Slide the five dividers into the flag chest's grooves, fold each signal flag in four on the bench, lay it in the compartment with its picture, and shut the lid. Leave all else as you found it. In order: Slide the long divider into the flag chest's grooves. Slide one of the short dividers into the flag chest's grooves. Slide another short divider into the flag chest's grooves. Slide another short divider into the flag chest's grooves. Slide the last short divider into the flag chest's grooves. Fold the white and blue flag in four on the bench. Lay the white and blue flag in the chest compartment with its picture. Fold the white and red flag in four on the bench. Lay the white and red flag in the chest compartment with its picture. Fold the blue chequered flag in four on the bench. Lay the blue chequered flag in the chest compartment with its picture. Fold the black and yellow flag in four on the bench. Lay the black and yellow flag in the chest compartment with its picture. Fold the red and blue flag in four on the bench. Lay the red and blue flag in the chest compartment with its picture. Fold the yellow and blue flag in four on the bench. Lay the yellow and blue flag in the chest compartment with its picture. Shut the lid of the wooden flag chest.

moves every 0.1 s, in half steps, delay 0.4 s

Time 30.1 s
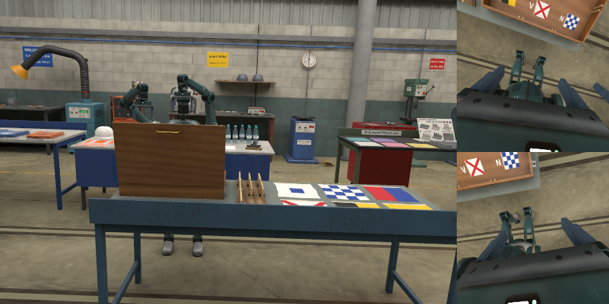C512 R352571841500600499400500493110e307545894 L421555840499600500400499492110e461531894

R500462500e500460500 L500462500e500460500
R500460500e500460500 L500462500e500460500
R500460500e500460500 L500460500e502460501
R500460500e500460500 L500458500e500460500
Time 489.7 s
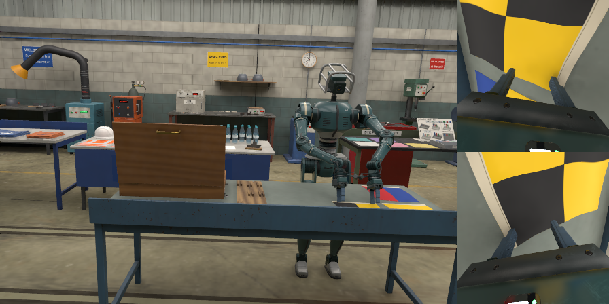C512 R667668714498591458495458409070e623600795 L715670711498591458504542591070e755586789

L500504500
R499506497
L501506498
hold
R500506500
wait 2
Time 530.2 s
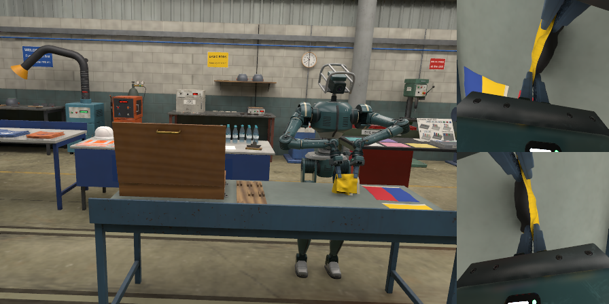C512 R677647761514590458501458409005e597601804 L702647761487590458499542591004e777567791

R500506496470500501500 L500508496470500501500
R501516512476502499500 L499518511475500501500
R501528530482502500500 L499526529482500500500
R501530538491500500500 L500530540e489530504
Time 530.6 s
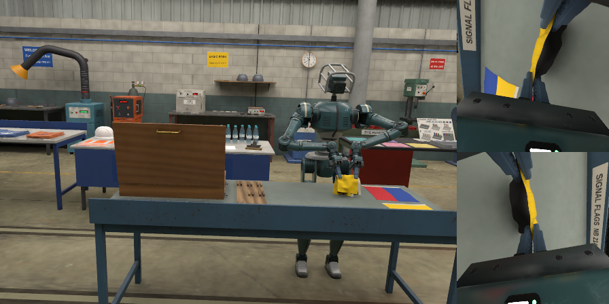C512 R677648758514576437501436423005e596604808 L702648758487577437499563577004e777573792

R501532543500500500500 L500534545
R499534544504500500500 L500534545504500500500
R500534547507500499500 L500534545506500501500
R501534547509500500500 L502534546509500500500
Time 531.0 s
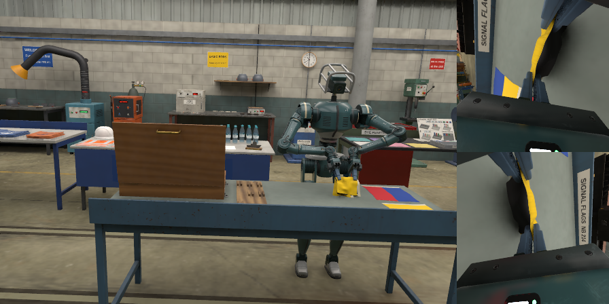C512 R677652762514567427500427432005e595608812 L702652762487568428500573568004e775580793

R501534547511500501500e501510512 L501536547512500499500
R501536547515500501500 L501536547516500499500
R500534547518500500500 L501536547518500500500e496514505
R500532542516500499500 L500530540515500501500
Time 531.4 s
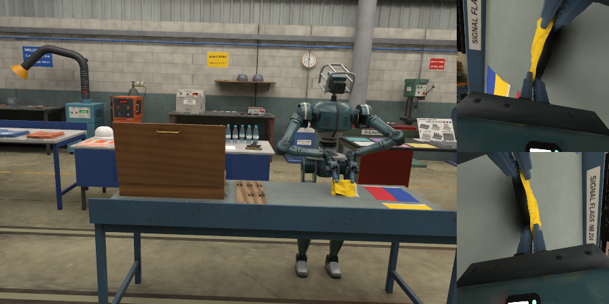C512 R677659772514570430500429429005e595612816 L702660772487570430499571570004e774586794

R501526534513500500500 L499526533512500499500
R500520527509500500500 L500520527510500498500
R500512518506500501500 L500514518507500499500
R500506509
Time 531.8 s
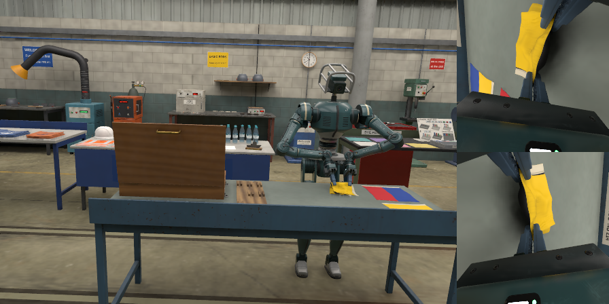C512 R677666782514577438500437422005e595615819 L702667782487577438499562578004e773591796

L501502503
hold
hold
R500500500500500500517 L500500500500500500518
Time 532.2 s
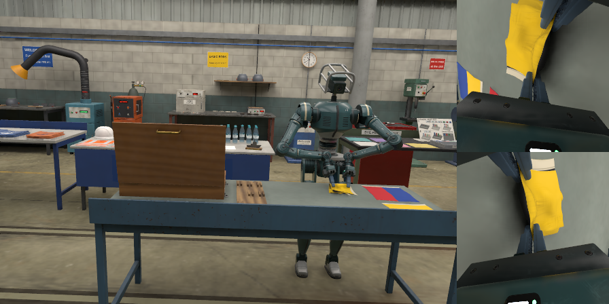C512 R677670787514581443500442418005e595616821 L701671787487581443499557582004e772593797

hold
hold
hold
hold
hold
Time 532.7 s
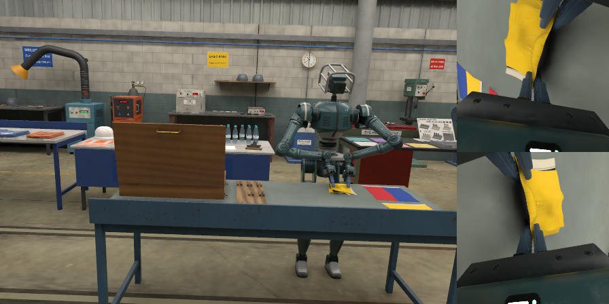C512 R677670787514581443501442418011e595616821 L702671787487581443500557582011e773593797

R499494506503500499524 L500494504504500500524
R498488513507498499500 L501488512508500502500
R498482517513498500500 L500480518513500502500
R500478522518500500500 L500476522516500499500
R499480520522500500500 L500478518521500499500
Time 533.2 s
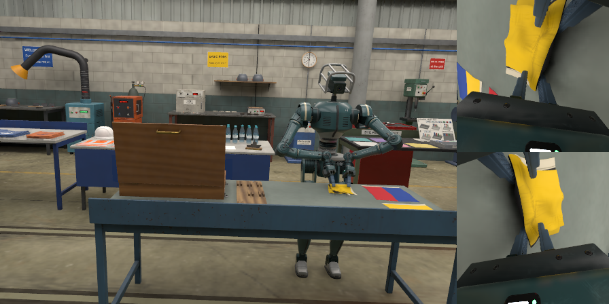C512 R677670787514581443500443418024e595616821 L702671787487581443500557582023e773593797

R498484513525498499500 L501484512525500499500e512466490
R499488506527500500500 L501488507527500500500e510464489
R501490503527500500500 L501492503529500501500
R501492503527500500500 L500494500527500500500
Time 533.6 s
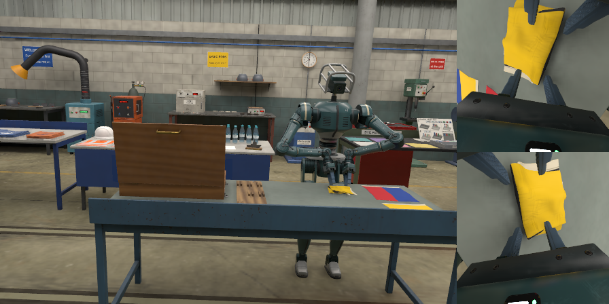C512 R677666791515587452501452412046e594615820 L702666791487587452499548588046e774590796

R500492500527500500500 L500492500527502500500
R498494499529500501500 L499492502527502500500
R498494499527498500500 L498492499527500500500
R500496500522498500500 L500496500523500498500
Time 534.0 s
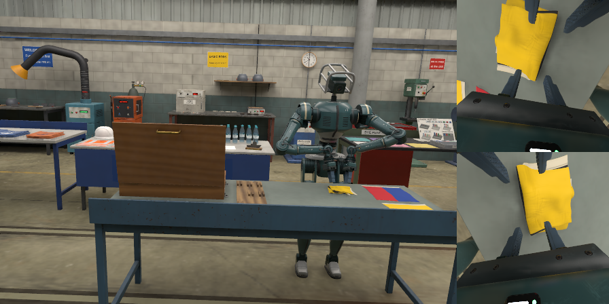C512 R677664793515594471501470405046e594612817 L702664793486595471499529596046e777584794

R500496500520500501500 L500496500521500499500
R500496500515500501500e503490488 L500496500515500501500
R500496500510500498500 L500496500509500500500
R499498502504500500500 L500498500504500500500
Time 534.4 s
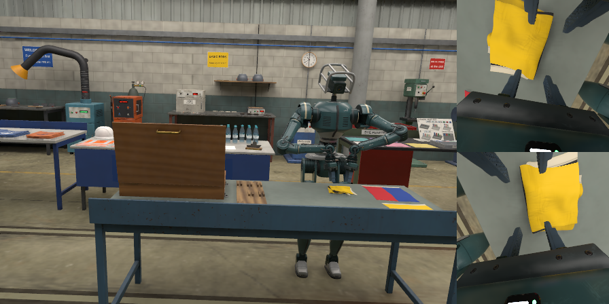C512 R676662793515599492502492400046e595610813 L701662793486599492499508600046e778578793

hold
R500500500500500500500
hold
hold
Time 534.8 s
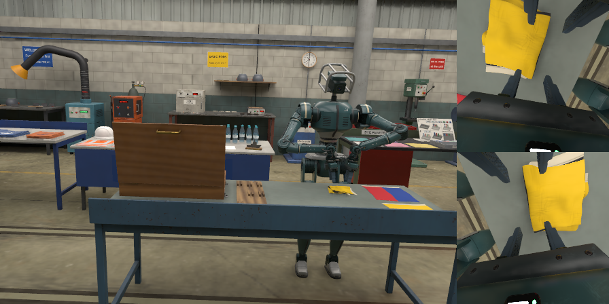C512 R676661793515599500501500400046e596608812 L701662793486599500499500600046e778577793

R499510497497500501504 L498510499498500499504
R500522496496502500500 L497522496496500500500
R502534492493502501500 L495536493491502500500
R500542491488502501500 L494542490489502499500
R499538493491502500500 L495538491491502500500
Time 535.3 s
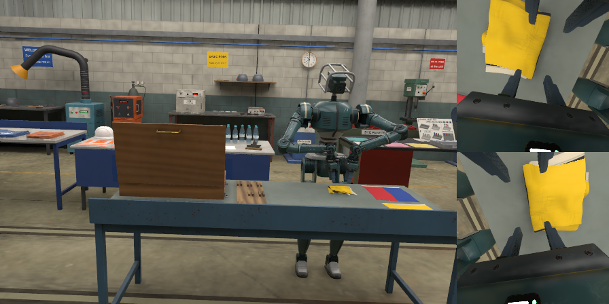C512 R676662793514599500501500400046e596608812 L701662793486599500499500600046e778576793

R498526495494502499500 L496526494493502501500
R502514496496502500500 L497514496
R501504498
hold
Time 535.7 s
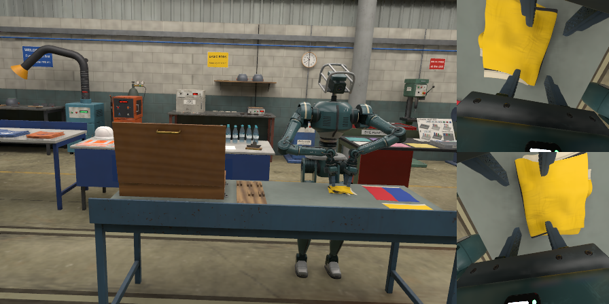C512 R676669791514599494500493400050e596610813 L700670791486599494500506600050e775581793

hold
R500500500 L500500500
R500502500 L500502500
R500504500 L500504500
R500506500 L500504500
R502506501 L498504499
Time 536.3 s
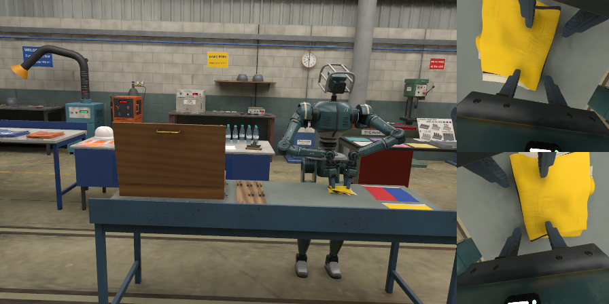C512 R676672790514599491499491400050e596612815 L700672790486599492501509600050e774583793

R502504501 L498504499
R501504498 L500504500
R501506498 L501504498
L501504498
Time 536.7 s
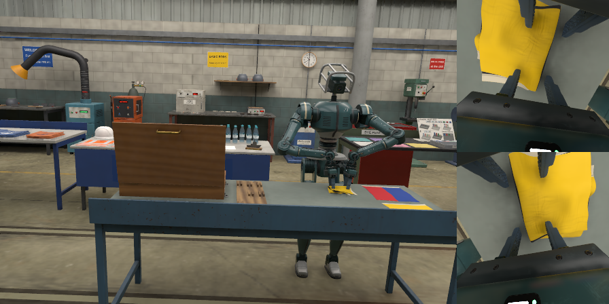C512 R676673790514599491499491400050e596612815 L700673790486599492501509600050e774584794

hold
hold
R500504496500500500497 L500502496500500500497
R499504488 L499502488
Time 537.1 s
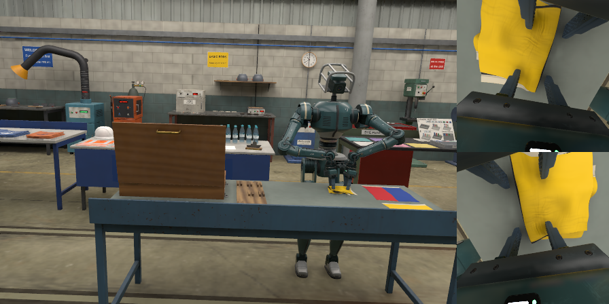C512 R677673790514599491499491400050e597612815 L700674790486599492501509600050e774584794

R499504484498500499497 L500502487
L500502491500498500497
R500504491497500501497
L499500497500500500497
R500504496498502499497
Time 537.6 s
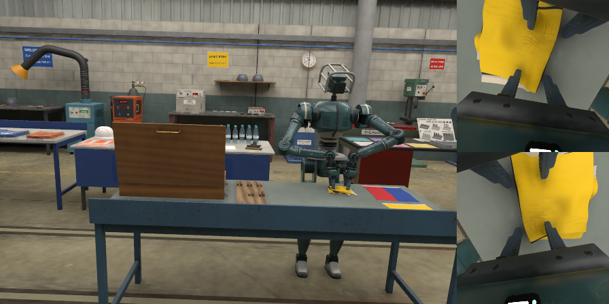C512 R677673790514599492499492400046e597612815 L700674789486599492501508600047e774584793

L500502500500500500497
R499502497498500499497 L500502500
L500500500500500500497
L500500500
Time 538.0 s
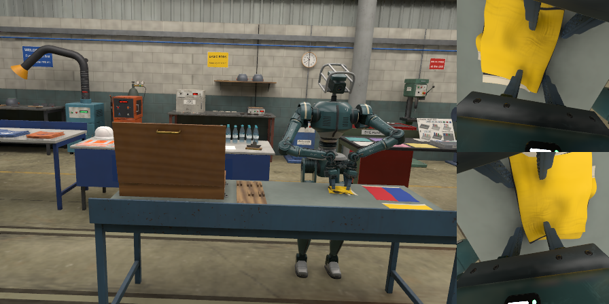C512 R677673789514599492499492400040e597612814 L700674788486599492501508600041e773584793

hold
R500504500500500500497 L500502500500500500497
R498504495 L500502496
R499504488500500500497 L499502488500500500497
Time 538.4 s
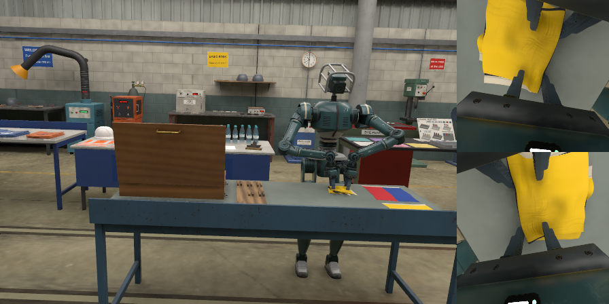C512 R677673788514599491499492400038e597612814 L700674788486599492501509600035e773584793

R498504486 L500502487
R500504491500500500497 L499502493500500500497
hold
R500504500500500500497 L501504498500500500497
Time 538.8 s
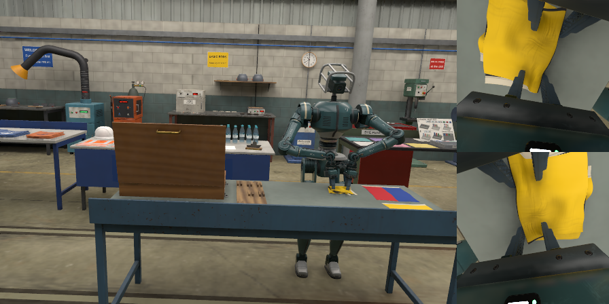C512 R676673788514599491499491400032e597612814 L700674788486599491501509600029e773584793

hold
R499504497500500500497 L500502496502500501497
R500504491 L501502489
R499504488502500501497 L500504487500500500497
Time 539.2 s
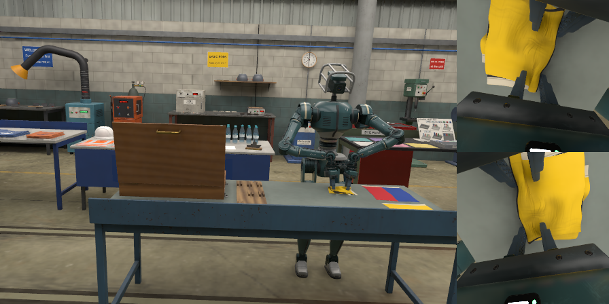C512 R676673786514599491499491400026e598611814 L700674786486599491501509600024e773584793

hold
R501504498500500500497 L501504498500500500497
R500504500
R500504500500500500497 L500504500500500500497
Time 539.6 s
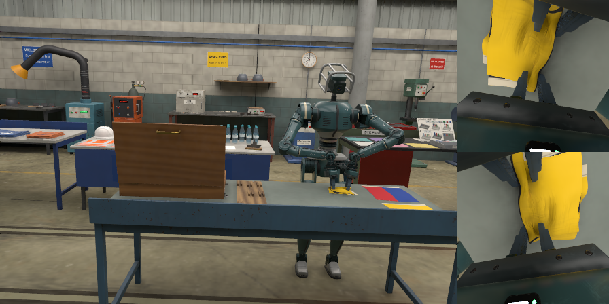C512 R676673785514599491499491400021e598611813 L700674785486599492501508600018e773584793

hold
R498496499502500501497 L500496500501500498497
R499486497 L501484498
R500470496500498500497 L500468496
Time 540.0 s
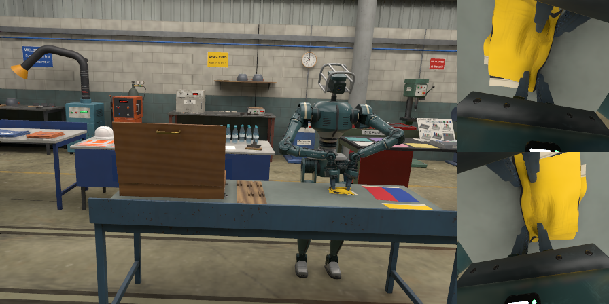C512 R677673785514599491499491400017e598611813 L700674785486599491501509600014e773583793

R501454494500498500500 L501452494
R501438489500498500497 L500438491500498500500
R501426485 L498426486499498502500
R499422479497500501497 L501422480497498501500
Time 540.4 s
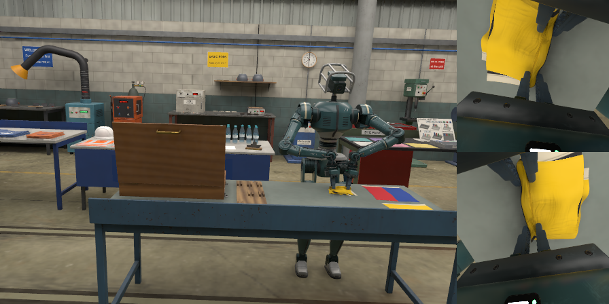C512 R676671784514599491499491400012e598611813 L700671784487599492501509600013e773583793

R502424474496500500500 L501422476496498500500e512448495
R502424477494498499500 L500422478494500499500
R501420480491498500500 L502420481492500498500
R501420494488500501500 L502420496489500499500
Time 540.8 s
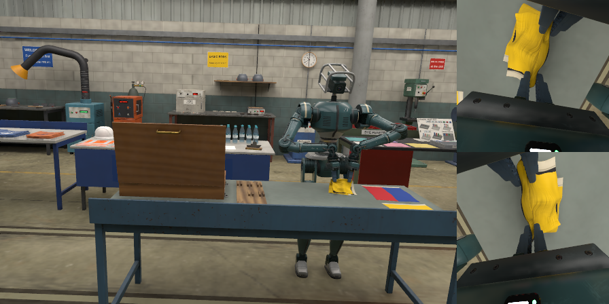C512 R677654781514599490500490400004e597605808 L700655781486599490500510600013e777573792

R500422509488500501507 L500424509487500500500
R499430515488500501500 L501432516487500500500
R499442515488500501500 L501442516489500499500
R501456512493500501500 L500456513493500501500e501468503
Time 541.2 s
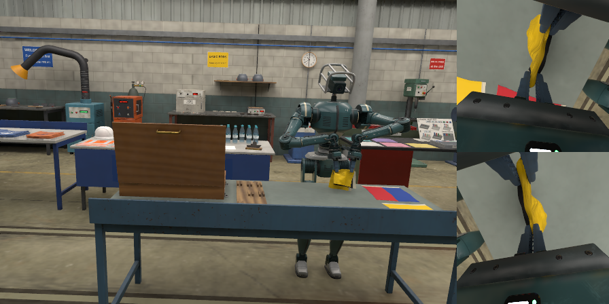C512 R677637777514598484501484401004e598599803 L700637778486598484499516599013e779562792

R500468509496500500500 L499468511496500500500
R500482504 L499482506
R499494502 L499492502498500499500
hold
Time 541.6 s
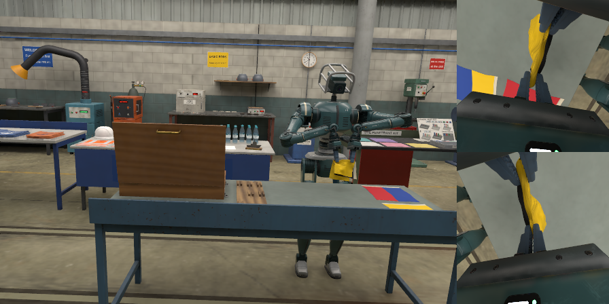C512 R677624781514596476501476403005e598595799 L700624781486596476499524597013e781555792

hold
hold
hold
hold
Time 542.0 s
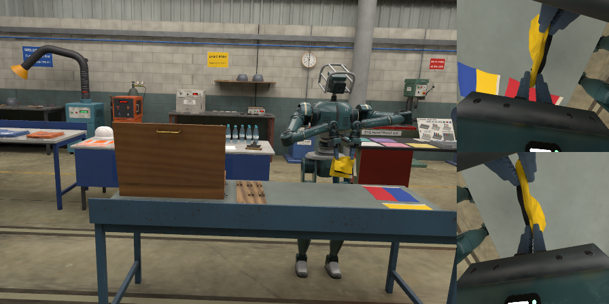C512 R677621781514596476501475403005e599594799 L700622781487596474499526597013e780553792

hold
hold
hold
hold
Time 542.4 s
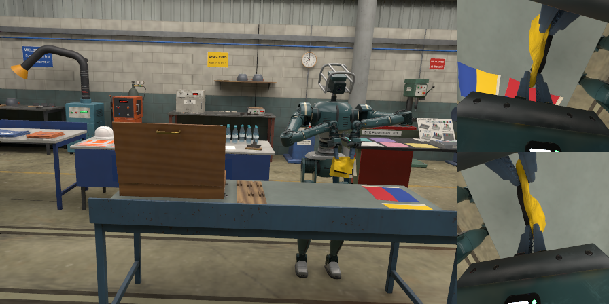C512 R677622781514596476501475403005e599594799 L700622781487596474499526597013e780553792

R500500500498500499504 L500500500500500500496
hold
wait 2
L502500501500500500497
L502500501500500500504
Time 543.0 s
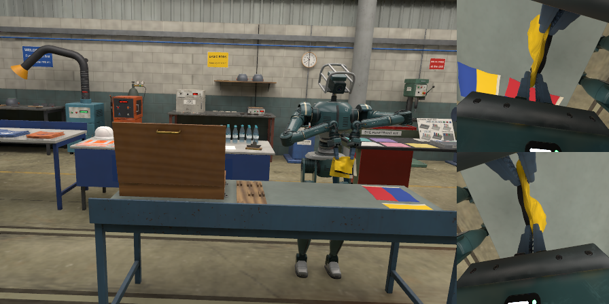C512 R677622781515596475501475403004e598594799 L700622781487596474499526597012e780553792

hold
hold
hold
hold
L500500500 B500499500
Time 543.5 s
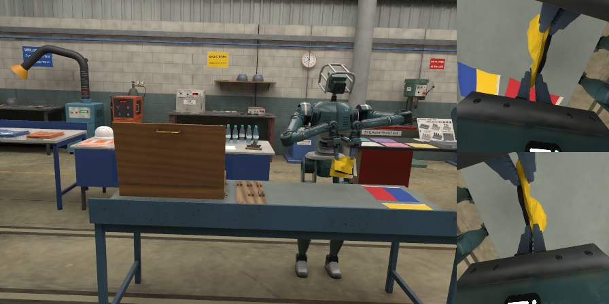C512 R677622781515596475501475403004e598594799 L700622782487596474499526597011e780553792

B500497500
B500495500
B500493500
B500491500
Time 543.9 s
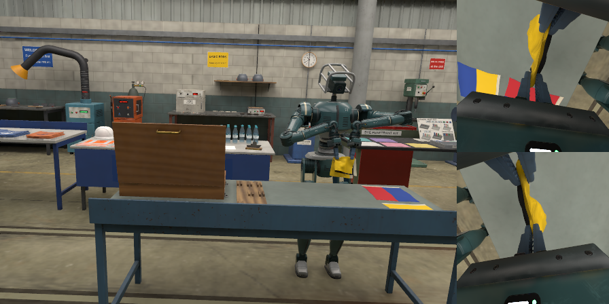C512 R677622781515596475501474403004e598594799 L700622782487596474499526597011e780553792

B500490500
B500489500
B500487500
B500485500
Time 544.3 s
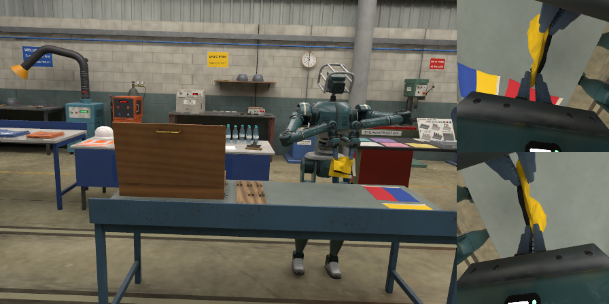C512 R675622781515596475501474403004e596594799 L698622782487596474499526597011e778553792

B500483500
B500482500
B500481500
B500479500
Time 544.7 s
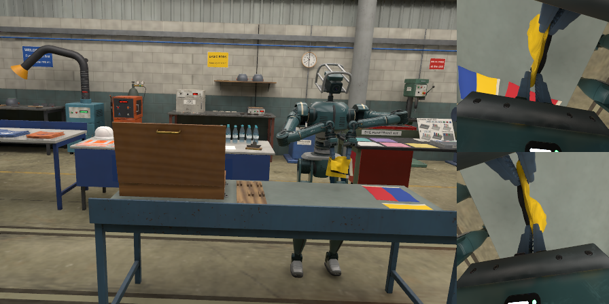C512 R670622781515596475501474403004e591594799 L693622782487596474499526597011e774553792

B500477500
B499476500
B499475500
B500473500
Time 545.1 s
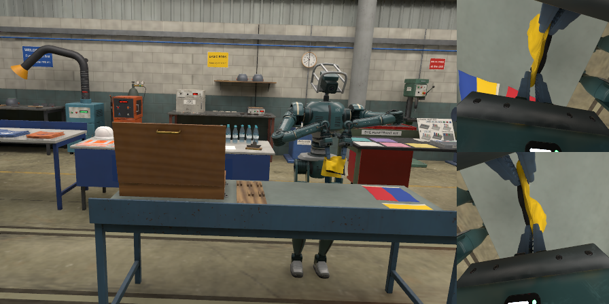C512 R663622781515596475501474403004e584594799 L685622782487596474499526597011e766553792

B500472500
B500471500
B500470500
B500469500
